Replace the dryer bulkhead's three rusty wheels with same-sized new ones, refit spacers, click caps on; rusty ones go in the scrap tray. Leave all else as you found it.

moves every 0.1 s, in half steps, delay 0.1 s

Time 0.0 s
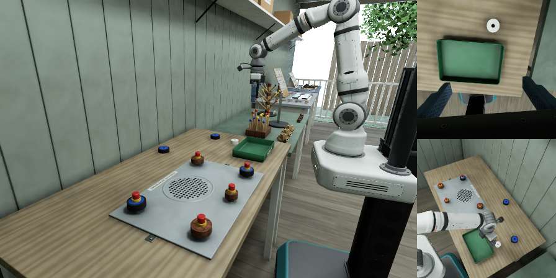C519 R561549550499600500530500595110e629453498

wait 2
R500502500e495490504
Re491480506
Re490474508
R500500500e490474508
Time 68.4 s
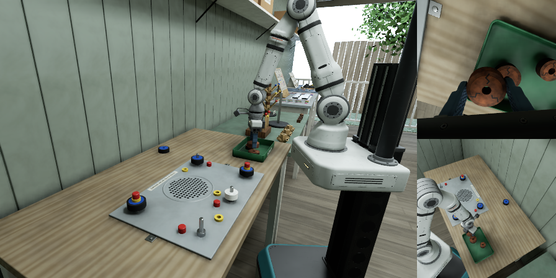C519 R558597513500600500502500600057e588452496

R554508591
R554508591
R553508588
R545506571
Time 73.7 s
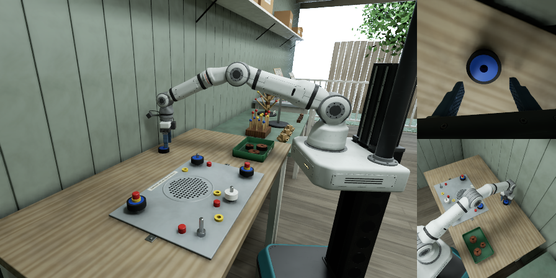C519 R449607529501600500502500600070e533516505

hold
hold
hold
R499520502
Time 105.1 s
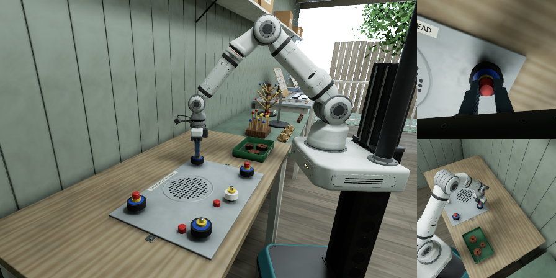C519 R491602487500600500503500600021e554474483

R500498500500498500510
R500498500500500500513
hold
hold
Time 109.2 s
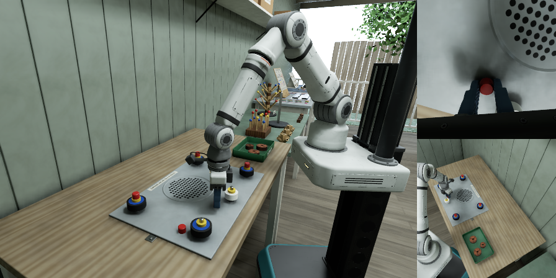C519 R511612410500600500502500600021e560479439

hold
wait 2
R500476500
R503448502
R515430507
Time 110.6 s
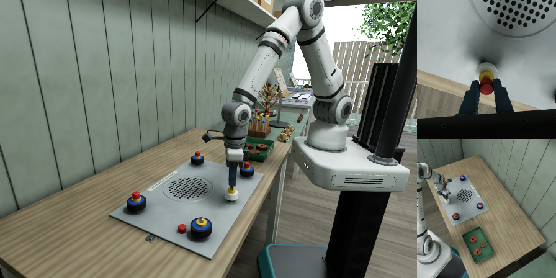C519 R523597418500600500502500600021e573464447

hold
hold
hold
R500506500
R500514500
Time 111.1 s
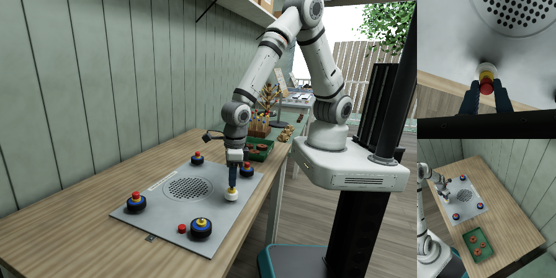C519 R523597418500600500502500600021e572464447

R500518500
R500518500
R500518500
R500518500
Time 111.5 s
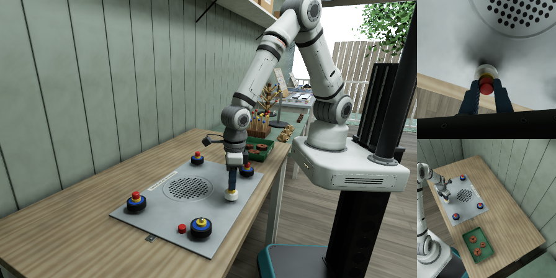C519 R523601418500600500502500600021e570466446

R500518500
R500520500
R500522500
hold
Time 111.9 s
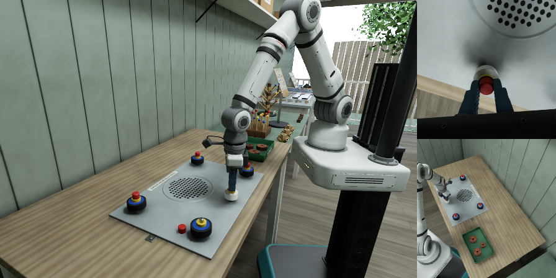C519 R523602418499600500502500600021e570467445

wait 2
R500508500
R500498500
R500496500
hold
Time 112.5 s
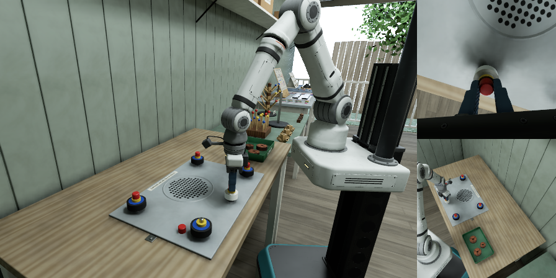C519 R523602418500600500502500600021e570467445

hold
R500498500500500500510
R500498500500500500513
hold
hold
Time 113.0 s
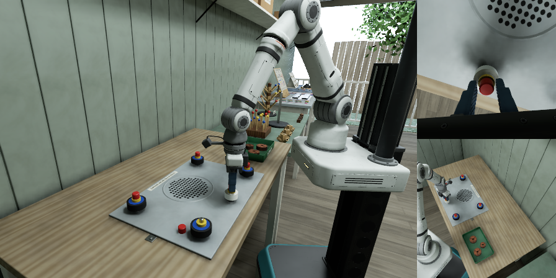C519 R523602418500600499502501600033e570467446

hold
hold
R500488500
R499474497
R488468485
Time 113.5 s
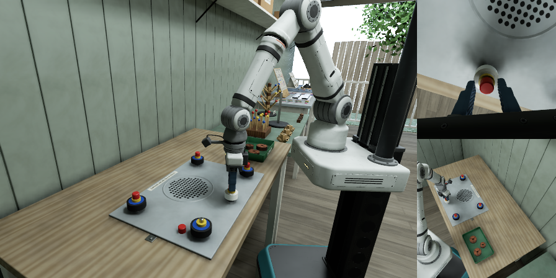C519 R523600418500600500502500600034e571466446

R470472469
R451482450
R438488437
R432494431
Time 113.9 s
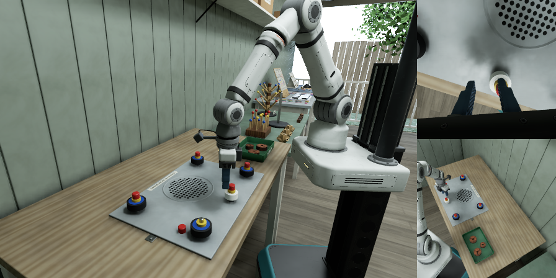C519 R515595409500600500502500600034e571467444

R430502430
R430508430
R432516431
R432524431
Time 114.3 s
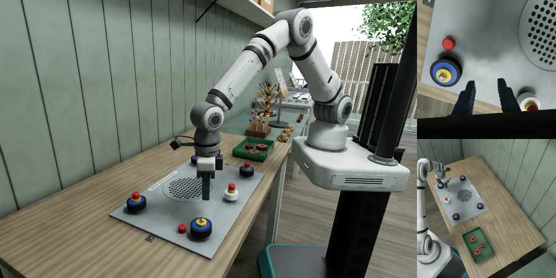C519 R500595394500600500502500600034e563478436

R434534432
R445544444
R461548461
R481530481
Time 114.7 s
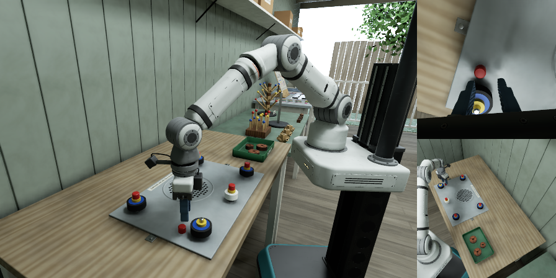C519 R487604381501600500502500600034e554495428

R494510494
hold
hold
R500516500
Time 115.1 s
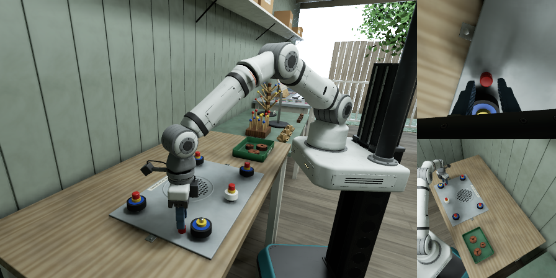C519 R486606379500600500502500600034e552500426

R500532500
R500532500
R500520500
R500508500
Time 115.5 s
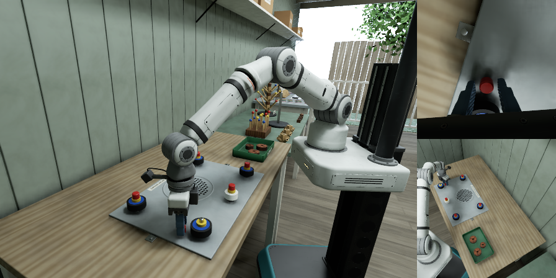C519 R486612379500600500502500600034e551503425

hold
hold
R500500500500500500475
hold
hold
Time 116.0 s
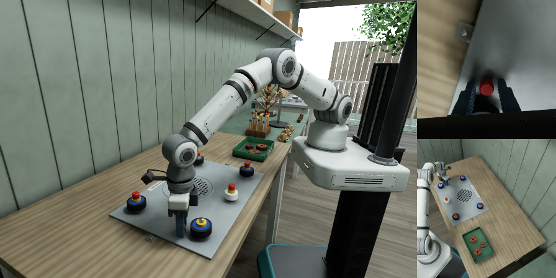C519 R486613379500600500502500600033e551504425

hold
hold
hold
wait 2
R500474500
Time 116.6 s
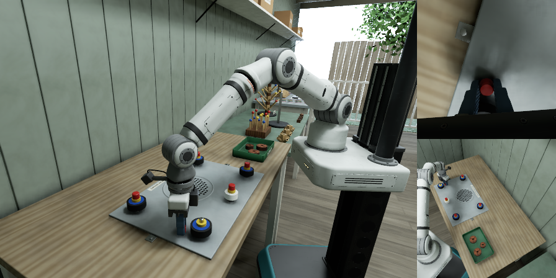C519 R486613379500600500502500600021e550504425

R503448499
R515430498
R529430495
R544444490
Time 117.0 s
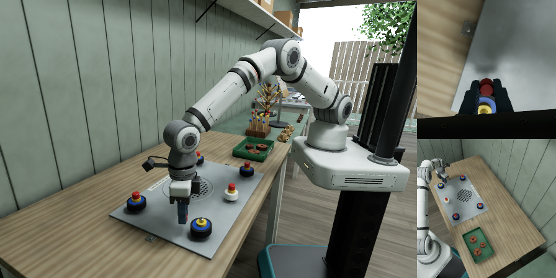C519 R488602379500600499502501600021e553498426

R554466489
R547494489
R533512492
R517514496
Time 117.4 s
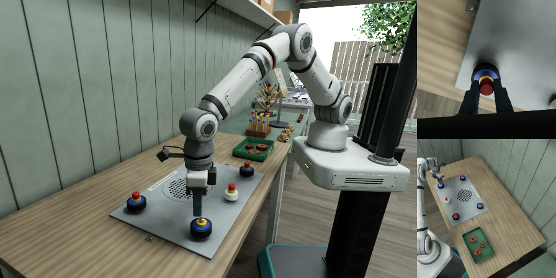C519 R498596377500600500502500600021e560488427

hold
R502500501
hold
hold
R500506500
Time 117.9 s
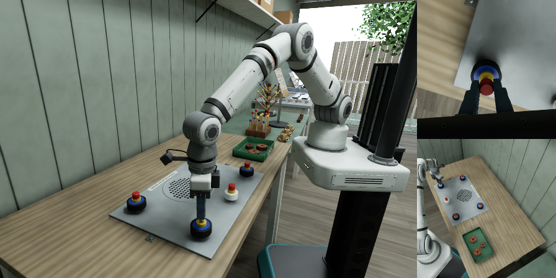C519 R499597376500600500502500600021e561488426

R500512500
R500518500
R500520500
R500522500
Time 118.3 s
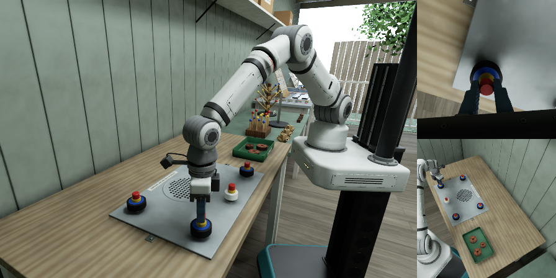C519 R499600376500600500502500600021e560489425

R500522500
R500526500
R500532500
hold
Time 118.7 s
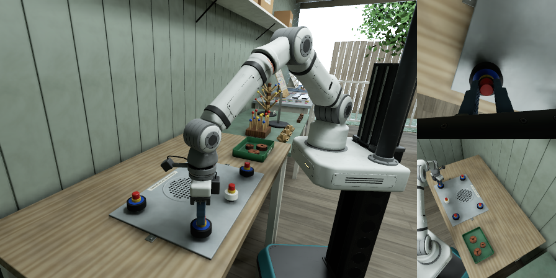C519 R499602377499600499502501600021e559491425

hold
hold
R500510500
R500498500
R500494500
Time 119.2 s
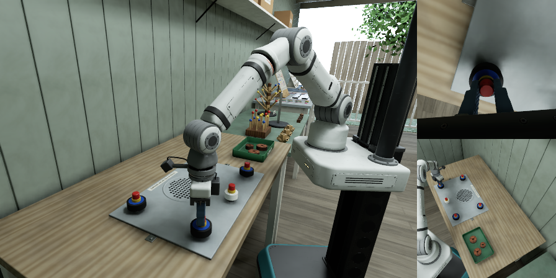C519 R499602377500600499502501600021e559491425

hold
hold
R500496500502500501510
R500498500502500501513
hold
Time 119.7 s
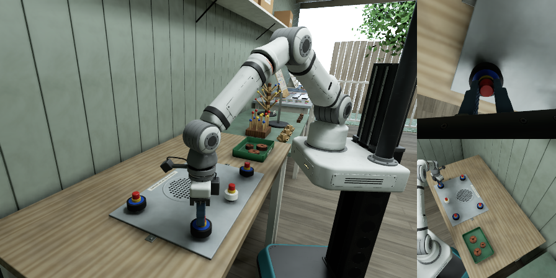C519 R499602376500600500502500600021e559490425

hold
hold
R502496501
R502474501
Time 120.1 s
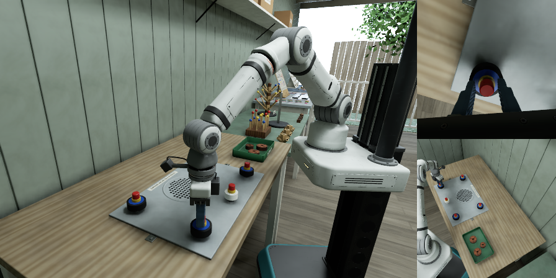C519 R499602376499600500502500600034e559490425

R500446500
R500422500
R502416501
R502424501
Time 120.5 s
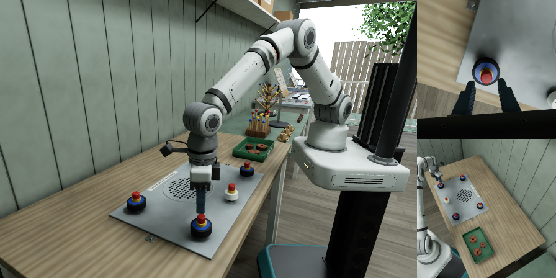C519 R499589376499600500502500600034e562485427

R500442500
R500468500
hold
hold
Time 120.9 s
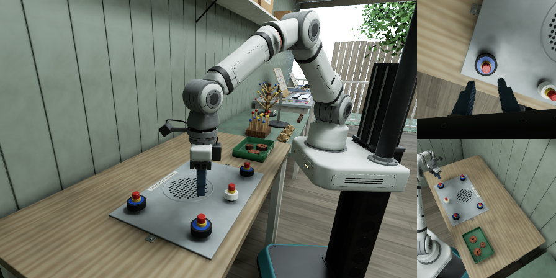C519 R499579376499600500502500600034e565480429

hold
hold
hold
hold
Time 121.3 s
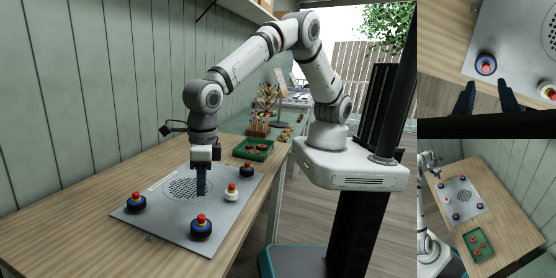C519 R499579376500600500502500600034e565480429

hold
hold
hold
hold
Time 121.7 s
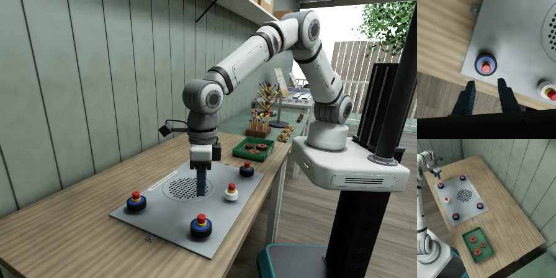C519 R499579376500600500502500600034e565480429

done
